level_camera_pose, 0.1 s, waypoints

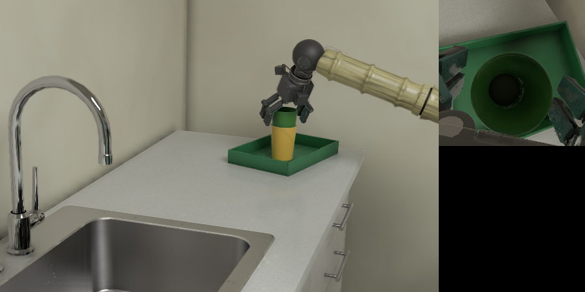R 194 473 2049, -22 85 47, 91 0 41, 105. Camera 598, 1 26 96, 100 -3 0
R549618762478585547591500541105

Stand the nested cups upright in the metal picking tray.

R548619762479585548591500541105
